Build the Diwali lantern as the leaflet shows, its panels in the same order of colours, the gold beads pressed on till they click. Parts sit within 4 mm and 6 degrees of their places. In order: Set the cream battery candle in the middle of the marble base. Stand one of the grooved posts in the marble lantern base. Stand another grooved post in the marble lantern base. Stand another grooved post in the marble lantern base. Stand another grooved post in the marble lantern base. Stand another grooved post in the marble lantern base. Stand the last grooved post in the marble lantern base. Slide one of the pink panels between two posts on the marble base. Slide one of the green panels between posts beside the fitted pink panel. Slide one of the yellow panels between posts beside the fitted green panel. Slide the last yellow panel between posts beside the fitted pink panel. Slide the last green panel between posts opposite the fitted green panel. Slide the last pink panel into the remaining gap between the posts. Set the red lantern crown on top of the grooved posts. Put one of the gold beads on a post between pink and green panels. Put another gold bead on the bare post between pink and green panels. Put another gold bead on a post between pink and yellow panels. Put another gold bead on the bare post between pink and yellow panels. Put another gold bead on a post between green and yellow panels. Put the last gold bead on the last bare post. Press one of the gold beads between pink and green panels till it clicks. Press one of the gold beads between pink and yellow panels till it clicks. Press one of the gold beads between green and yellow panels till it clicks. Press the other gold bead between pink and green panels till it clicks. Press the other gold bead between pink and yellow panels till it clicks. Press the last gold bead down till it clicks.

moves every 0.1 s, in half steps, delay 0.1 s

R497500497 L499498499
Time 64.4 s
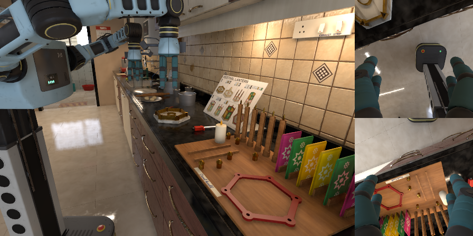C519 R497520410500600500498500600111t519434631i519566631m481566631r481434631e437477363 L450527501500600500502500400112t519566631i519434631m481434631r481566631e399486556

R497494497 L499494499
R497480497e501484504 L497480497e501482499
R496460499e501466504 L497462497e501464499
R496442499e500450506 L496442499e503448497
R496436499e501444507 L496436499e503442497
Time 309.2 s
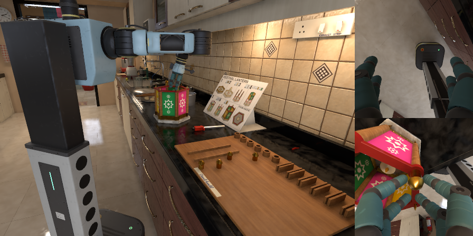C519 R499544530474596505485501401027t519480631i519524631m481513631r481485631e525489452 L366511554500600500595500468112t519566631i519434631m481434631r481566631e297470525

Ri500497500
R500486497t500497500i500498500m500506500r500495500
R500466497
R504444487500502500500t500498500
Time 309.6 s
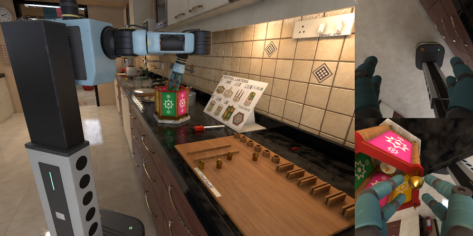C519 R499543530474596505485501401032t519476631i519524631m481523631r481477631e525488452 L366511554500600500595500468112t519566631i519434631m481434631r481566631e297470525

R512430472500504500500
R525448442500508500500
R543486409500512500500
R557526381499514501500
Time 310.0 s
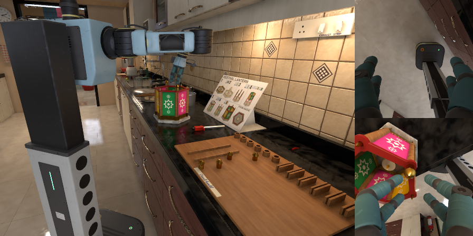C519 R501535526475597506482501402033t519475631i519524631m481525631r481475631e526487448 L366511554500600500595500468112t519566631i519434631m481434631r481566631e297470525

R565550365499518501500
R569562358497518500500
R569564358499518499500
R568564357499518499500e453510368 Le501500501
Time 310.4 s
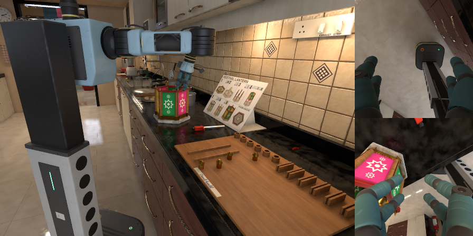C519 R511542506475596508473501404033t519475631i519524631m481525631r481475631e524489427 L366511554500600500595500468112t519566631i519434631m481434631r481566631e297470525

R568564357497520500500e444510376
R566564358497520500500
R568566357499520501500
R568566357499520499500
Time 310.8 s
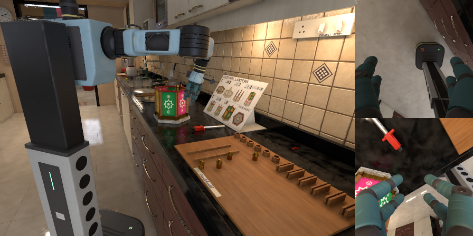C519 R522552484475596510463501407033t519475631i519524631m481525631r481475631e516490407 L366511554500600500595500468112t519566631i519434631m481434631r481566631e297470525

R569566356499520499500e438498424
R568564357499520499500e445500437
R568564357499520499500e449504450 Le501500501
R568564357499518499500e457504461
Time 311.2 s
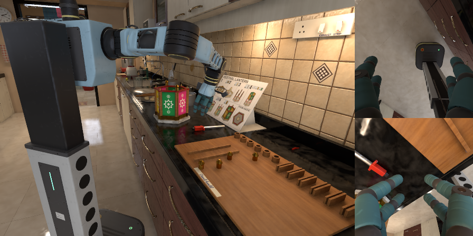C519 R533562463476596513454500411033t519475631i519524631m481525631r481475631e507490394 L366511554500600500595500468112t519566631i519434631m481434631r481566631e297471525

R568566357499518499500e467504471
R568566357499520499500e475512480
R568566357499520499500e480516485
R565560365499518499500e493518496
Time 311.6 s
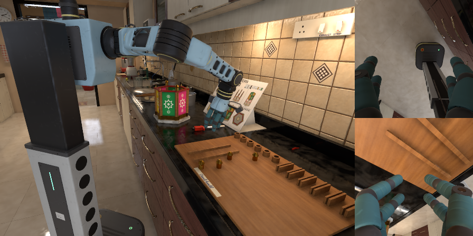C519 R544572441477596515445500417033t519475631i519524631m481525631r481475631e501491389 L366511554500600500595500468112t519566631i519434631m481434631r481566631e297470525

R557554381499516499500e497524500
R543540409499512499500e504520504
R525524445
hold
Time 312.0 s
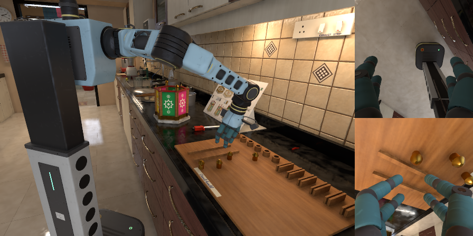C519 R552581423479596517438500421033t519475631i519525631m481525631r481475631e500494388 L367511553500600500595500468112t519566631i519434631m481434631r481566631e297470525

hold
hold
hold
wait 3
R499498501
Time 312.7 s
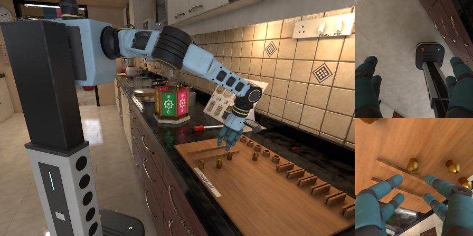C519 R553581421479596517437500422033t519475631i519525631m481525631r481475631e500495389 L366511554500600500595500468112t519566631i519434631m481434631r481566631e297470525

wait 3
R500522500499500499500
R500546500
R500560500
R500560500
